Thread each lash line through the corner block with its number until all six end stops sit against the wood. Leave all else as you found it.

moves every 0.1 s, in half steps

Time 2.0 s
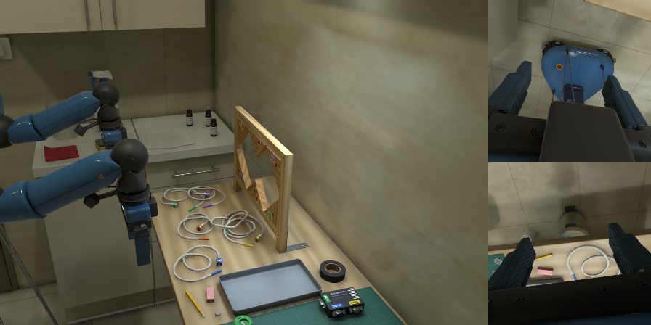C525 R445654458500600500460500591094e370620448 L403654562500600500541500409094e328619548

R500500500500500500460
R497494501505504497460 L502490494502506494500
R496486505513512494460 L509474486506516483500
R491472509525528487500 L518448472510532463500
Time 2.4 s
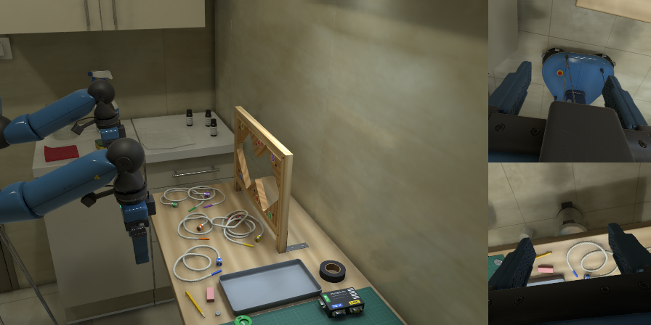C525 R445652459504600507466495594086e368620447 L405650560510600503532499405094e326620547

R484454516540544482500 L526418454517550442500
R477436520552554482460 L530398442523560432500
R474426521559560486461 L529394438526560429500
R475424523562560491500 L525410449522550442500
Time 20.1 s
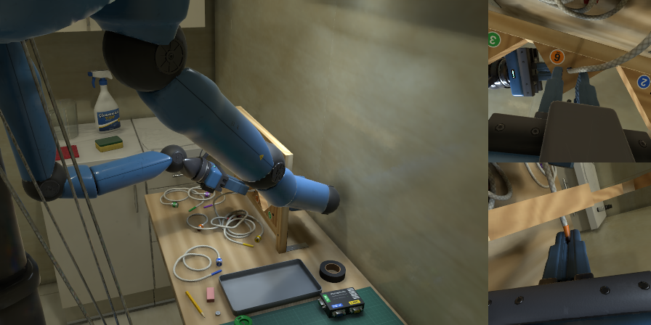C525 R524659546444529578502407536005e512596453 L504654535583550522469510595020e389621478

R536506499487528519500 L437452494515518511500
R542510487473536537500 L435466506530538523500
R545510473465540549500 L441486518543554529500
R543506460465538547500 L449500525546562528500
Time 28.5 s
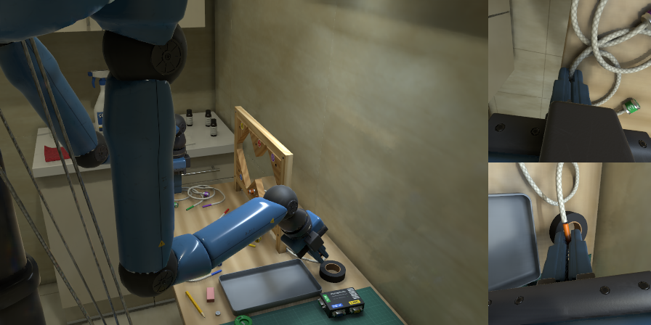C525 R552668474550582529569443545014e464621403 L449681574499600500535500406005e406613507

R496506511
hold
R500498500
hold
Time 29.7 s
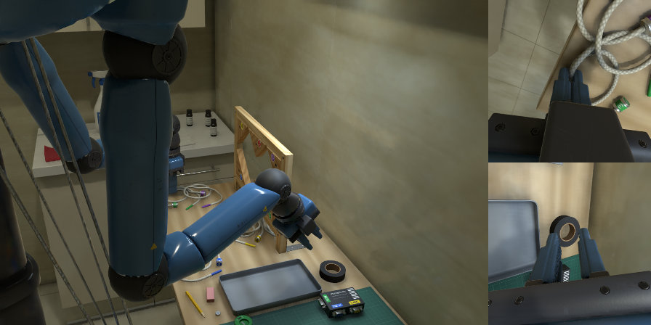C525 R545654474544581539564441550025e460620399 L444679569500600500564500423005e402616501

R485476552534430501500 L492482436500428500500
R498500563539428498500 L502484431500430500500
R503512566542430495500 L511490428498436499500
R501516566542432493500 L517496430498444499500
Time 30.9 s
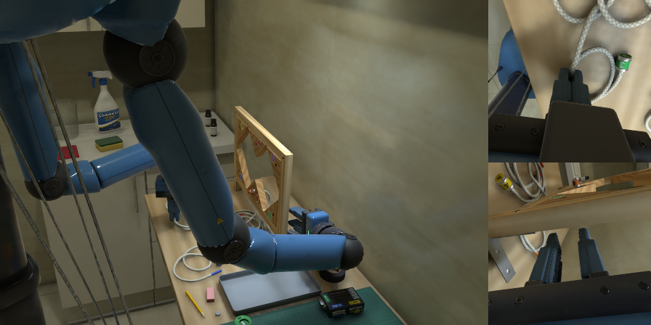C525 R537657505459517590495402517025e494616420 L455677525499600500600501508005e390621479

L528512442501494498500
R500498500 L521512450498496499500
L515510467
L508506482
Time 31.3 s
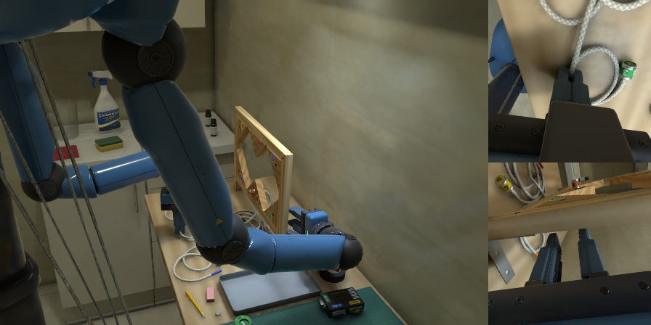C525 R536657505459517590495401516025e494616420 L460680514500600500599500511005e389621478

L505502491
hold
hold
hold
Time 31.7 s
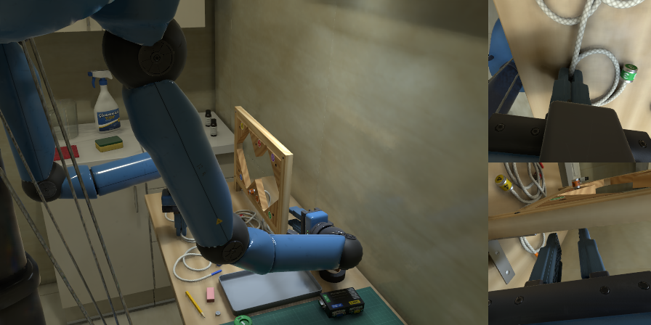C525 R536657505459517590495401516025e494616420 L461680513500600500599500511005e389621478

hold
L499492502
L498480506
L497464509500502500500
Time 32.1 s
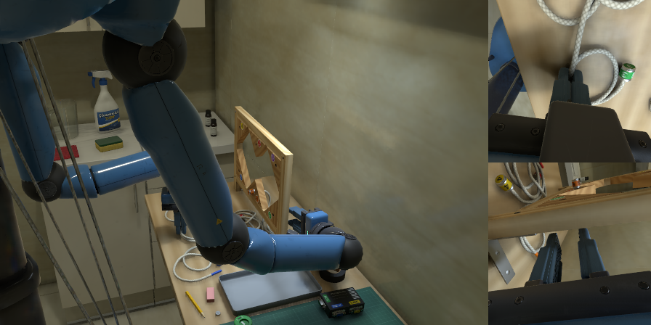C525 R536657505459517590495401516025e494616420 L461678514500600500599500511005e389621478

L495448515500506500500
L495438522500508500500
L496436530500510500500
R500500500 L496438539502512501500
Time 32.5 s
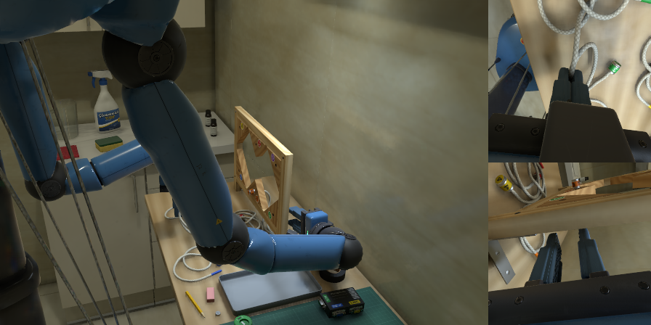C525 R536657505459517590495401516025e494616420 L459665518501600500600499505005e391621479

L496440545502512501500
L495444547503514497500
L496446549507516492500
L497446552512518489500
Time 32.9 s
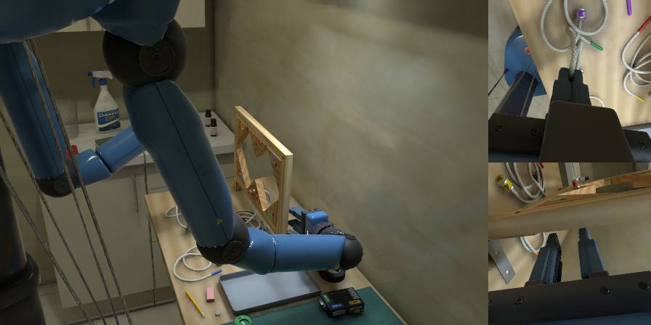C525 R536657505459517590495401516025e494616420 L458653529504600503600496494005e395620483

L499444554515518488500
L500444551517518487500
L503442547519518487500
L504444544518518489500
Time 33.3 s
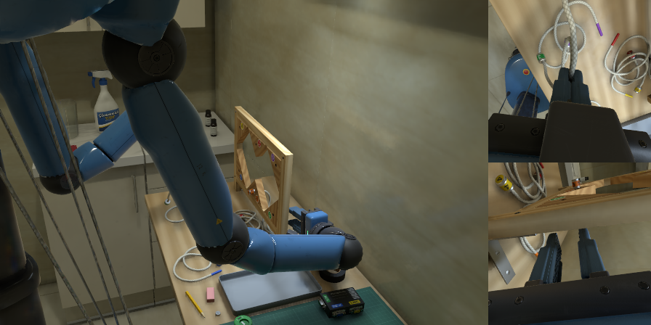C525 R536657505459517590495401516025e494616420 L458640540515598514597488479005e397620485

L504448537516516491500
L503462524511512493500
L502476513507508498500
hold
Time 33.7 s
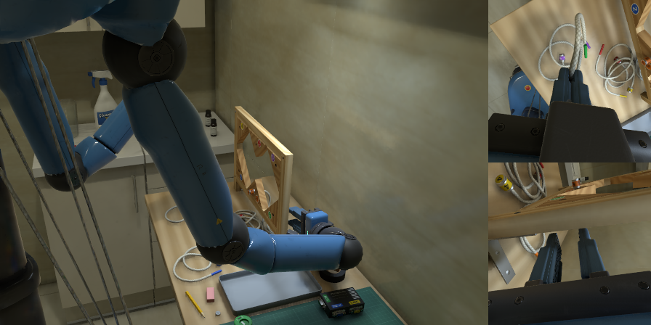C525 R536657505459517590495401516025e494616420 L459632546521596520594486469005e398619488

L500496500
hold
L500500500501500498500
hold
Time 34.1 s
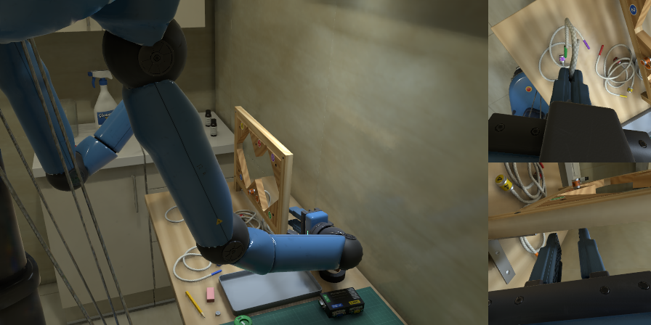C525 R536657505459517590495401516025e494616420 L459631546521595521594486468005e398619488

hold
hold
hold
hold
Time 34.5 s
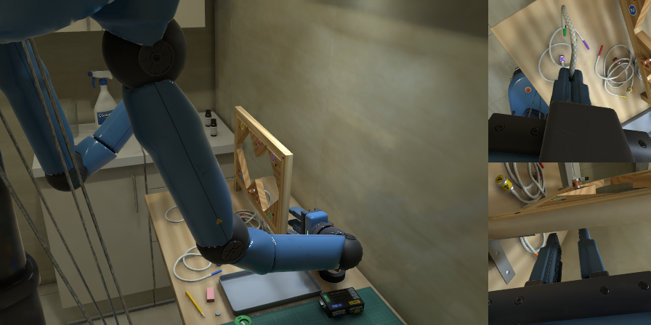C525 R536657505459517590495401516025e494616420 L459631546522595521594486468005e398619488

hold
hold
hold
hold
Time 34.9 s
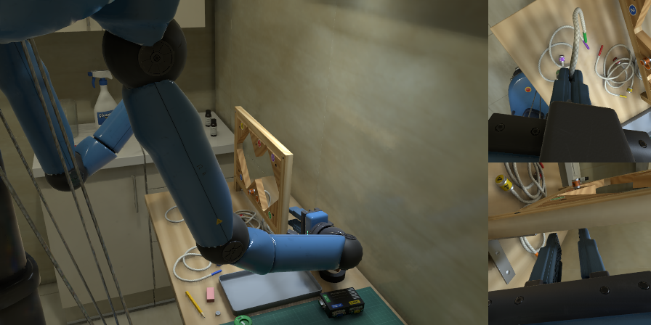C525 R536657505459517590495401516025e494616420 L459631546522595521594486468005e398619488

hold
hold
hold
hold
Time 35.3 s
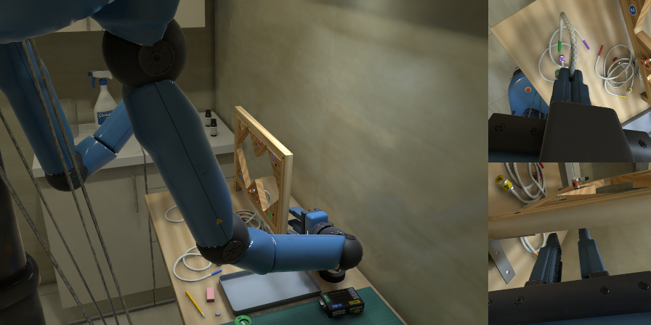C525 R536657505459517590495401516025e494616420 L459631546522595521594486468005e398619488

hold
hold
hold
hold
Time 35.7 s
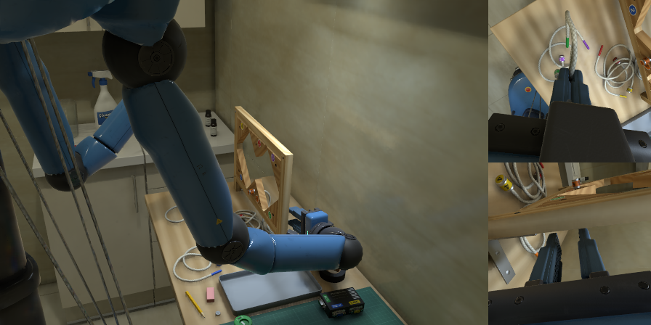C525 R536657505459517590495401516025e494616420 L459631546522595521594486468005e398619488

hold
hold
hold
hold
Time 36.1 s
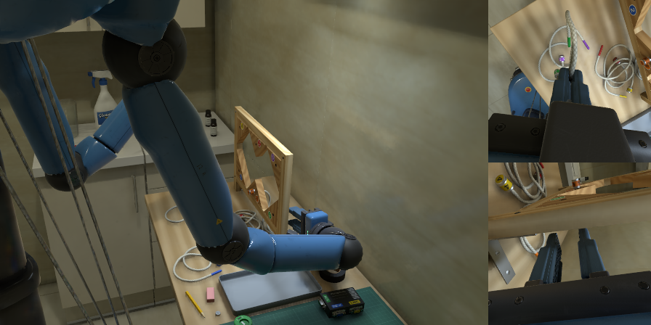C525 R536657505459517590495401516025e494616420 L459631546522595521594486468005e398619488

hold
L505500491498498499500
L513500481496496499500
L525502464495492496500
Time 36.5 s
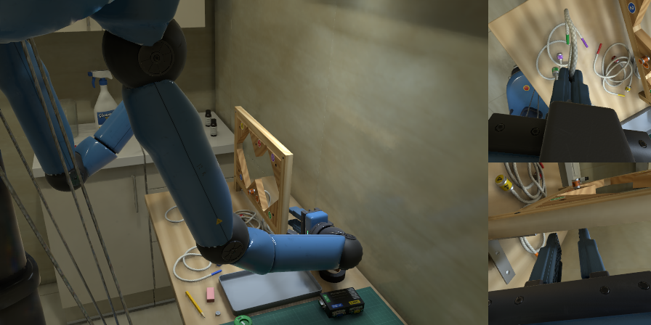C525 R536657505459517590495401516025e494616420 L460631544522596520594485470005e398619487

L534504448493488496500
L540506437491486495500
L541508434489486496500
L543512434486484497500
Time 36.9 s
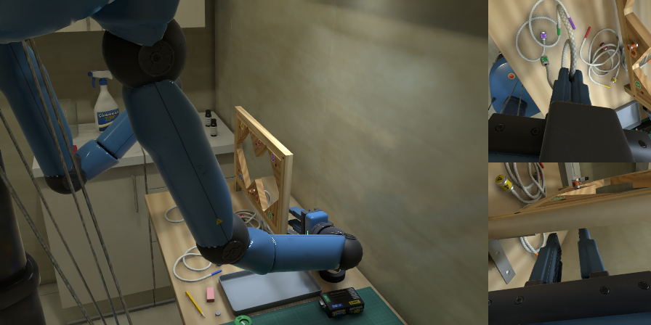C525 R536657505459517590495401516025e494616420 L469633531523596516596481481005e399620485

L544518437485482499500
L541528440486482504500
L535540446485484508500
L525556458484488516500
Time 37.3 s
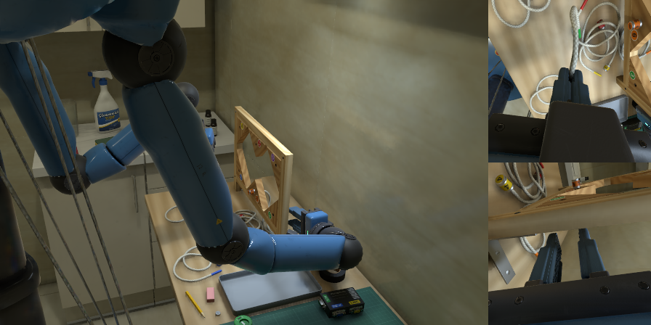C525 R536657505459517590495401516025e494616420 L478639518518598509598482496005e403619484

L513566468487492521500
L497572478489496521500
L480574485492498518500
L463566490496500511500
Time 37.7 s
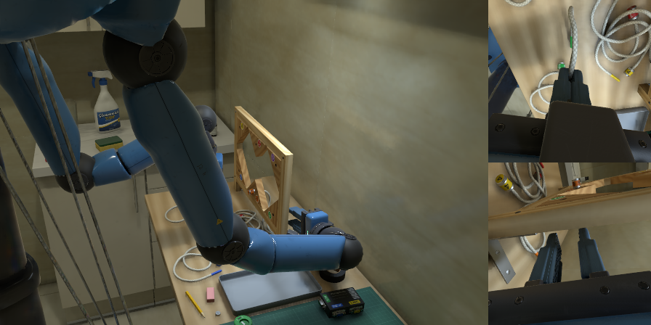C525 R536657505459517590495401516025e494616420 L478655513502600501600498501005e405619484

L451560494498500506500
L444554498
L439550499501500498500
L439548499
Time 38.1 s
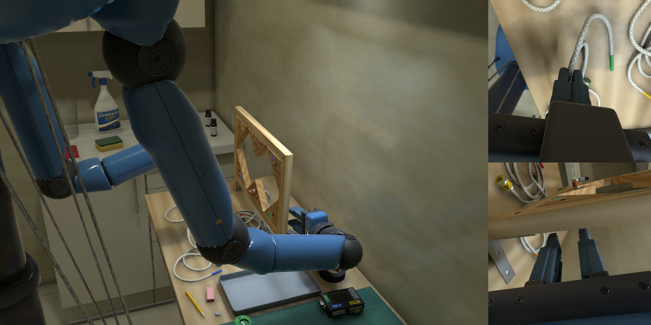C525 R536657505459517590495401516025e494616420 L466668512500600500600500501005e394621480

L443550500
L451550501
L462544500
L477528499
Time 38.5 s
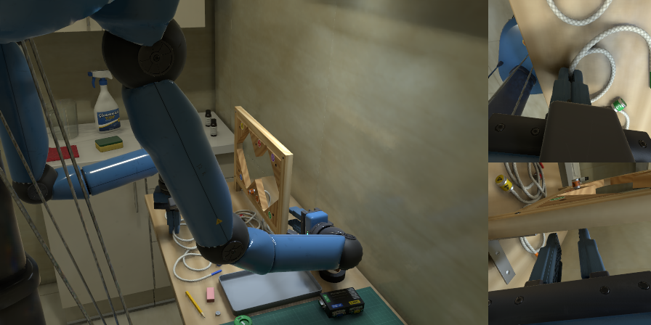C525 R536657505459517590495401516025e494616420 L455678512500600500600500501005e384621475

L488514498500500500515
L494506500
hold
hold
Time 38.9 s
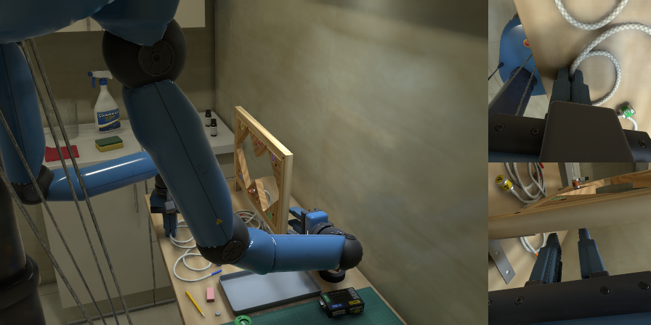C525 R536657505459517590495401516025e494616420 L454680512500600500600500501012e383621474

hold
hold
hold
L502492501
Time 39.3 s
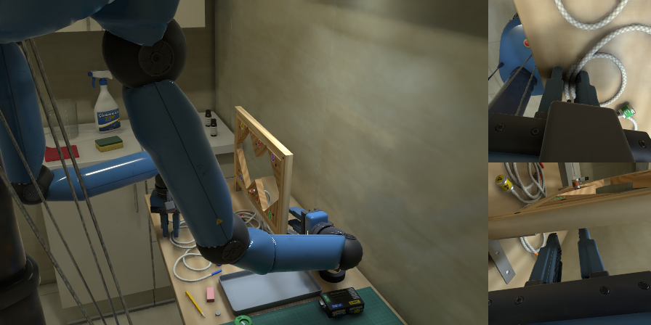C525 R536657505459517590495401516025e494616420 L454680512500600500600500501020e383621474

L502482501
L507456504496494499500
L519438513489484496500
L549450535473464491500
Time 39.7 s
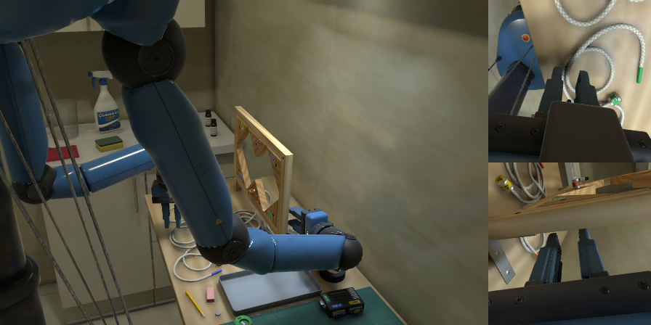C525 R536657505459517590495401516025e494616420 L456672513502600496600498507020e386621476

L575472559460446489500
L583488568454440487500
L577498561456444485500
L555502544470460490500
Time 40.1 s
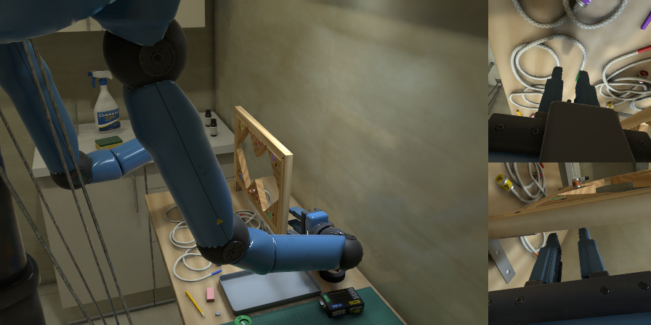C525 R537657505459517590495402517025e494616420 L473668526519593469588498548020e402618491

L532500525483476494500
L514498509492488497500
hold
hold
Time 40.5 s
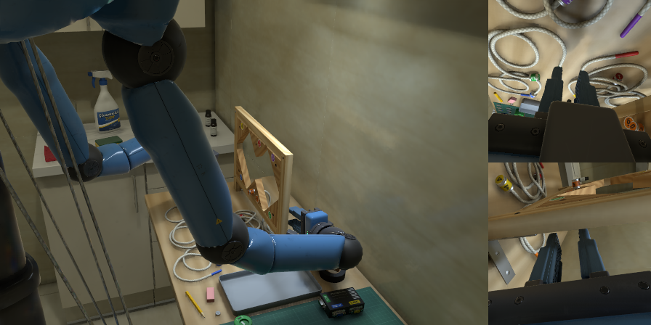C525 R536657505459517590495401516025e494616420 L477668530525590464582500558020e405617495

L500502500501500498500
hold
L500500500500500500500
L499502497500498500500
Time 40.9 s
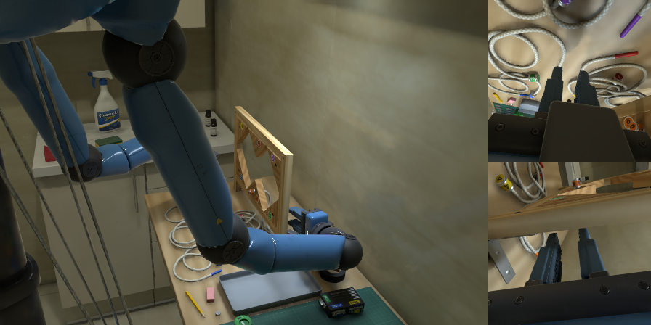C525 R536657505459517590495401516025e494616420 L477668530526590464582500558020e405617495

L497514491501492503500
L497528482503484503500
L498542480505482504500
L499548485505484504500
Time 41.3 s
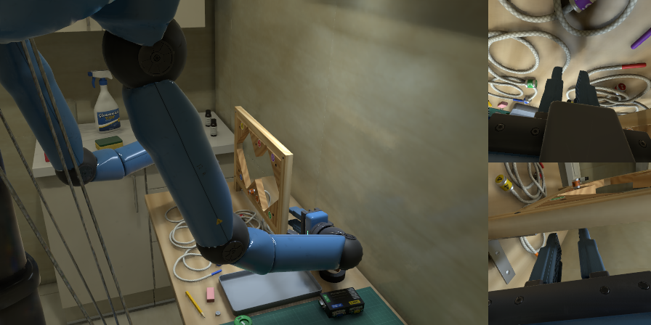C525 R536657505459517590495401516025e494616420 L477674527527591468576500565020e402618491

L499536491
L499520497
hold
hold
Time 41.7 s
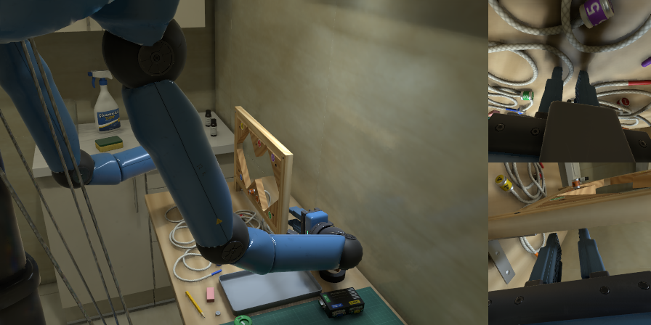C525 R536657505459517590495401516025e494616420 L477679526528591470573500568020e401619490

L500502500500500500480
hold
hold
hold
hold
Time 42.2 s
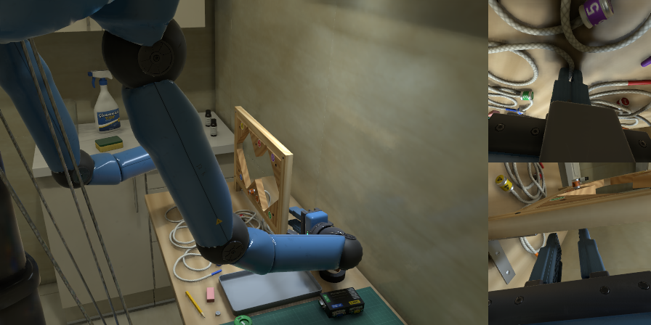C525 R536657505459517590495401516025e494616420 L477679526528591470573500568005e401619490

hold
hold
hold
hold
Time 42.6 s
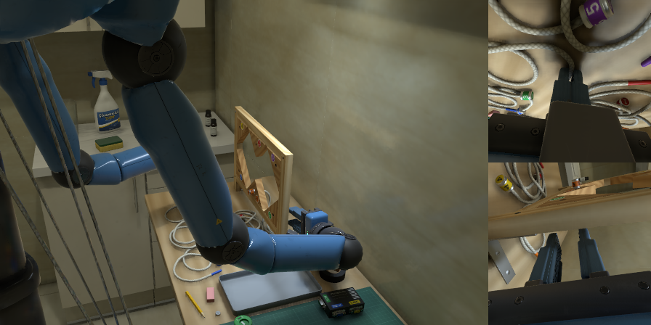C525 R536657505459517590495401516025e494616420 L477679526528591470573500568005e401619490

L499494502
L499484502
L496456505
L494430504498498499500
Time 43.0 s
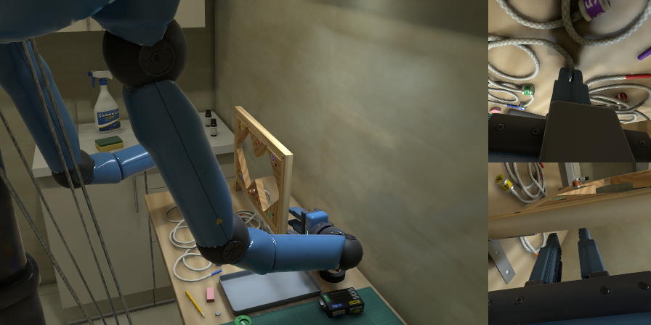C525 R536657505459517590495401516025e494616420 L476675527528591470573500568005e401619490

L506416489484482499500
L523418470465464497500
L544442449447446495500
L562470434432434494500
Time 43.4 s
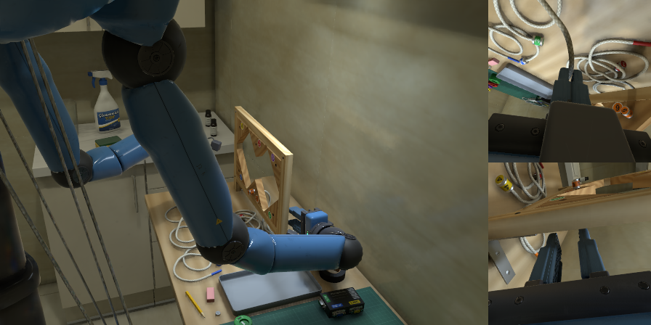C525 R536657505459517590495401516025e494616420 L481659521539582459554516583005e401619490

L573488425425430496500
L576496424425430496500
L572502429429434497500
L563504437437442500500
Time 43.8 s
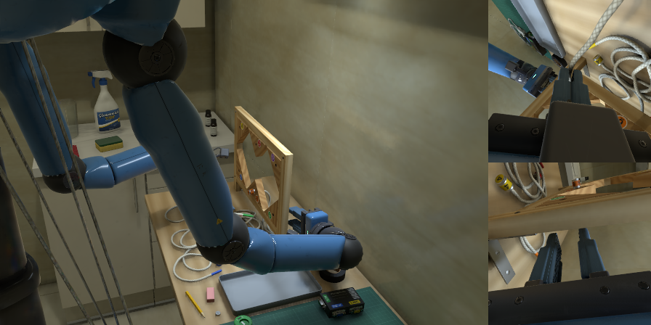C525 R536657505459517590495401516025e494616420 L497658505566554448511561578005e397620485

L544504456454458499500
L526502473471474499500
L513502487485488499500
hold
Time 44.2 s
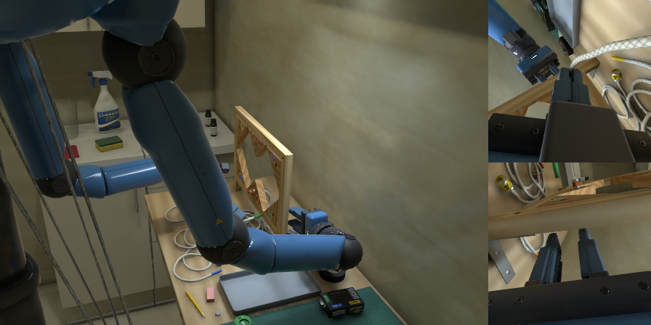C525 R536657505459517590495401516025e494616420 L504658498577542451496579562005e394620482

L500500500
hold
hold
hold
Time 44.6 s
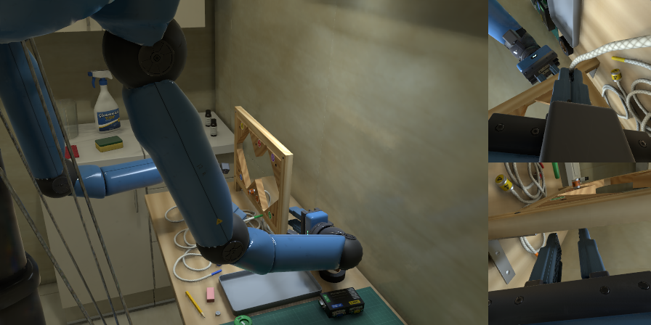C525 R536657505459517590495401516025e494616420 L504658498577542451496579561005e394620482

L520494490
L537490483
L529492489
L509498497
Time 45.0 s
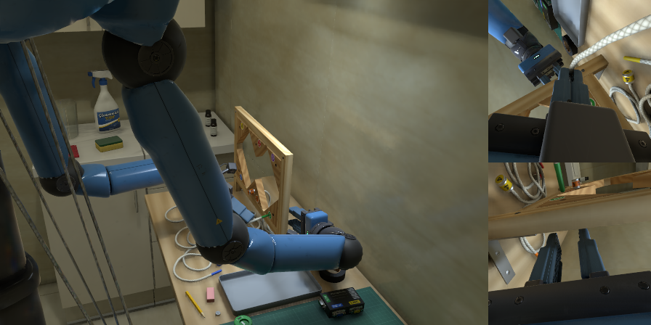C525 R536657505459517590495401516025e494616420 L509657496577542451496579561005e397620483

hold
hold
hold
hold
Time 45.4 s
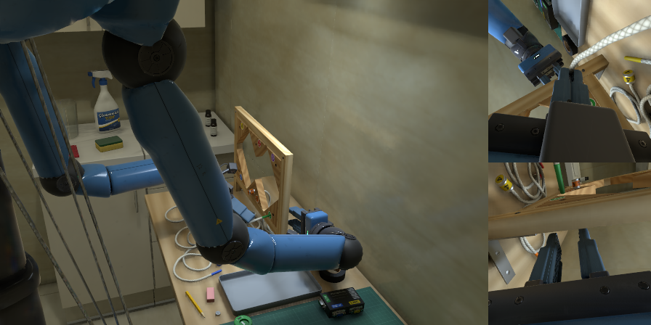C525 R536657505459517590495401516025e494616420 L509657496577542451496579561005e397620483

hold
hold
hold
R497500503 L504502499
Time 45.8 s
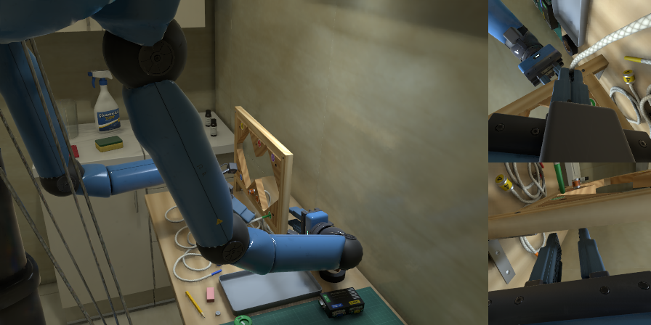C525 R536657505459517590495401516025e494616420 L509657496577542451496579561005e397620483

R493502508 L506504500
R493502508 L508502503
R495502509 L509500503
R496502507 L509500503
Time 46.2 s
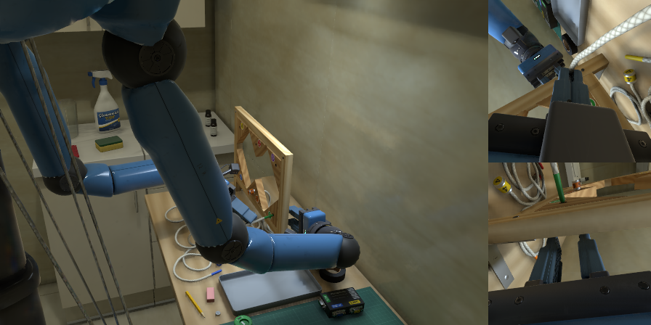C525 R535658507459517590495401516025e494616420 L511657496577542451496579561005e399620484

R496500507 L509500503
R496500505 L508500507504502499500
R497500503 L503502509509506497500
R497500503 L501504511514508496500
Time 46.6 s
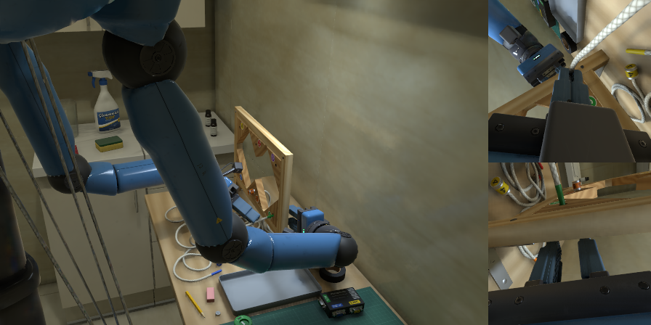C525 R534658508459517590495401516025e494616420 L513658498576543451499577564005e401619485

R497500503 L501504511514510496500
L501502511514510496500
R497500501 L501502511514508496500
R497500503 L504502508509506497500
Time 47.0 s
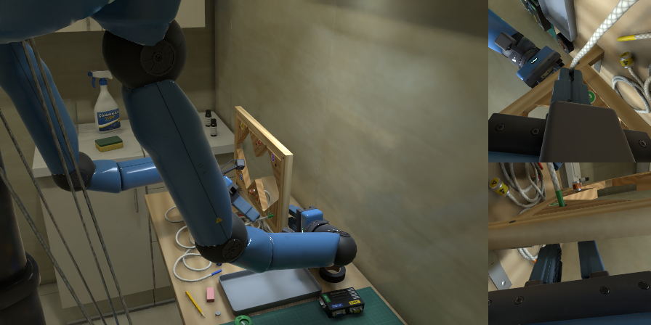C525 R534658508459517590495401516025e493616420 L513658500574546451505569572005e403619487

R496500505 L507502504
R496502507 L509500503
R496502507 L511498504
R496500505 L511500504
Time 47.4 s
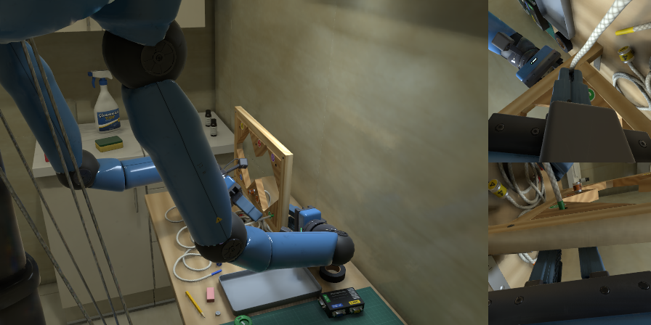C525 R533658510459517590495401516025e493616421 L515659501574546450507568573005e405618488

R494500504499500497500 L511500504
R494502506 L510500501
R494500506 L509498503
R496500507 L509498503
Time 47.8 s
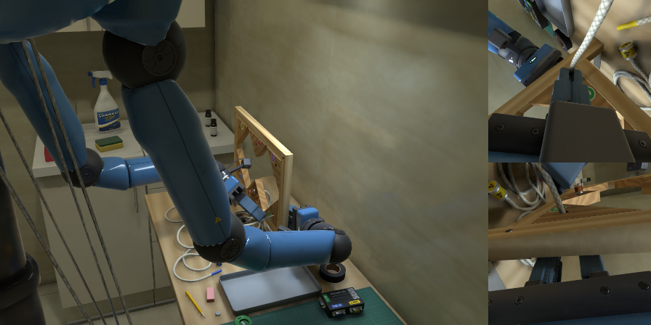C525 R532659511459518589494402517025e492617421 L517659502574546450507568573005e407617489

R496500505 L511498504
R497500503500500500475 L509500503
hold
R499500502
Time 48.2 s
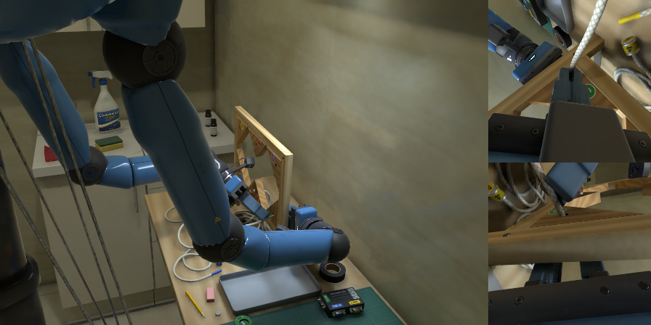C525 R531659512459518589494402517025e492617421 L519659503574546450507568573005e409617490

hold
hold
hold
hold
